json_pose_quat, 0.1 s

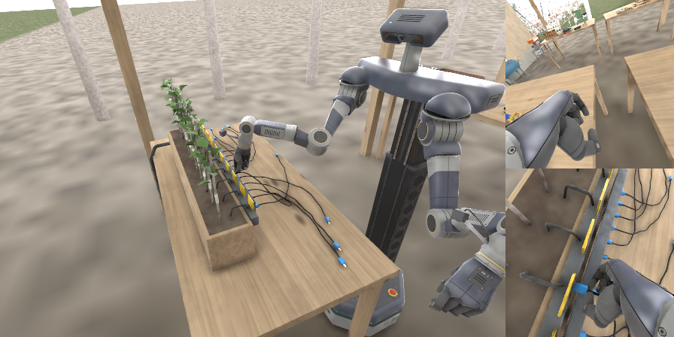R 638 -265 156, 34 49 -80, -12 -82 -55, 0, tips 16 36 106, 18 58 108, 6 43 72, -10 40 65, -21 40 58. L 426 540 222, 10 -28 -96, -94 -34 0, 15, tips 17 -26 107, 17 -68 107, 6 -44 74, -10 -40 66, -22 -39 60. Base. Camera 949 720 854, -31 -78 -55, -92 40 -5
{"right": {"position": [0.638, -0.265, 0.156], "rotation": [0.276, -0.944, 0.107, -0.147], "gripper": 0.000, "thumb": [0.016, 0.036, 0.106], "index": [0.018, 0.058, 0.108], "middle": [0.006, 0.043, 0.072], "ring": [-0.010, 0.040, 0.065], "little": [-0.021, 0.040, 0.058]}, "left": {"position": [0.426, 0.540, 0.222], "rotation": [0.085, 0.810, -0.568, 0.122], "gripper": 0.015, "thumb": [0.017, -0.026, 0.107], "index": [0.017, -0.068, 0.107], "middle": [0.006, -0.044, 0.074], "ring": [-0.010, -0.040, 0.066], "little": [-0.022, -0.039, 0.060]}, "base": [0.000, 0.000, 0.000]}

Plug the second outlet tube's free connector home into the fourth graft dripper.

{"right": {"position": [0.624, -0.271, 0.174], "rotation": [0.276, -0.946, 0.087, -0.146], "gripper": 0.015, "thumb": [0.017, 0.025, 0.107], "index": [0.017, 0.068, 0.107], "middle": [0.006, 0.043, 0.073], "ring": [-0.010, 0.040, 0.066], "little": [-0.022, 0.040, 0.059]}, "left": {"position": [0.426, 0.540, 0.221], "ring": [-0.010, -0.040, 0.065], "little": [-0.021, -0.039, 0.059]}}
